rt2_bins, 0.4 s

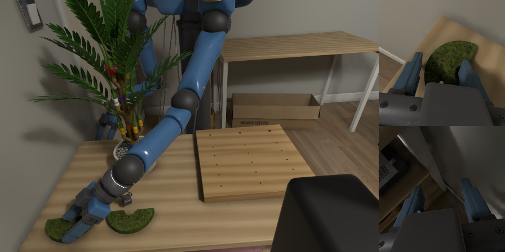R 449 -198 639, 68 -3 -74, -5 -100 0, 60. L 844 143 729, 67 -48 -56, -59 -81 0, 60. Base. Camera 982 623 1264, -71 -45 -55, -50 86 -6

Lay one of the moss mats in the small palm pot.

0 128 128 128 128 128 128 91 128 128 128 128 128 128 104 128 128 128
